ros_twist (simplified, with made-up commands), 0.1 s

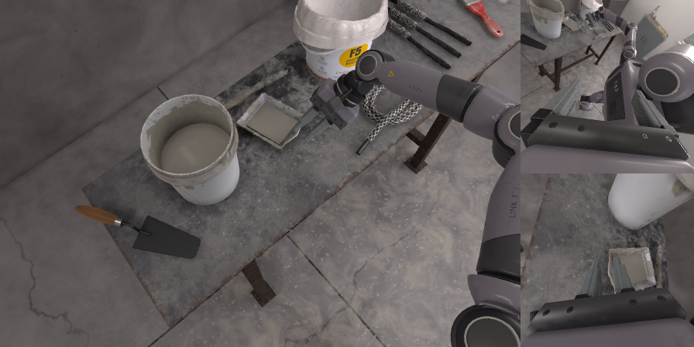R 338 -662 80, 61 30 -73, 78 -40 49, 24. L 318 90 478, -32 -78 -54, -93 14 35, 94. Camera 299 -202 819, 15 -41 -90, -98 -17 -8

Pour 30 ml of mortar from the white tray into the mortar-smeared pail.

right_twist: {linear: {x: 0.042, y: -0.007, z: -0.050}, angular: {x: 0.00, y: 0.00, z: 0.00}}
right_gripper: {position: 0.024}
left_twist: {linear: {x: 0.000, y: 0.000, z: 0.000}, angular: {x: 0.00, y: 0.00, z: 0.00}}
left_gripper: {position: 0.094}
